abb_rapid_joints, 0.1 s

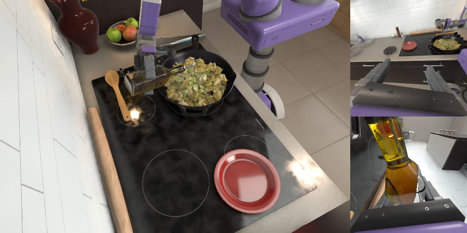R joints 92 42 -5 102 103 92 -87, 201 -651 178, 96 -28 2, 5 23 97, 61. L joints 10 18 -1 117 59 61 28, 434 78 322, 18 -91 -38, -94 -5 -33, 94. Torso joints 365. Camera 656 -731 670, -52 17 -84, 40 91 -7
T_ROB_R: MoveAbsJ [92.1,41.7,-4.6,102.3,103.4,92.3,-86.8], vmax, fine, tool0;
T_ROB_R: g_MoveTo 60.8;
T_ROB_L: MoveAbsJ [10.3,18.0,-1.3,116.6,59.0,60.6,28.3], vmax, fine, tool0;
T_ROB_L: g_MoveTo 94.0;
Set_torso [364.6];

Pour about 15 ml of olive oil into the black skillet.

T_ROB_R: MoveAbsJ [92.4,42.5,-4.2,101.8,103.7,94.2,-91.6], vmax, fine, tool0;
T_ROB_R: g_MoveTo 51.2;
T_ROB_L: MoveAbsJ [10.4,18.0,-1.3,116.6,59.0,60.6,28.3], vmax, fine, tool0;
